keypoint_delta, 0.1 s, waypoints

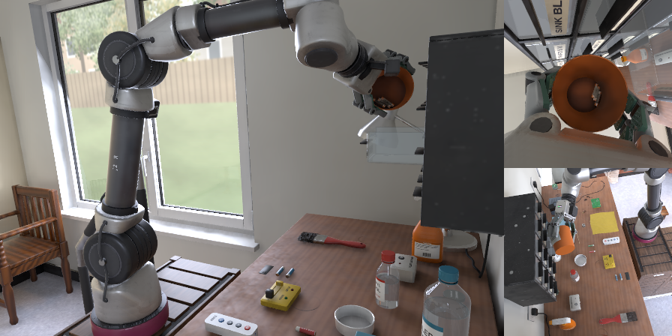R 289 11 785, 70 37 62, -52 85 9, 87. Camera 1395, -1 21 98, 100 5 0

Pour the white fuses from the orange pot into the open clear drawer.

R496514488494480500513461522
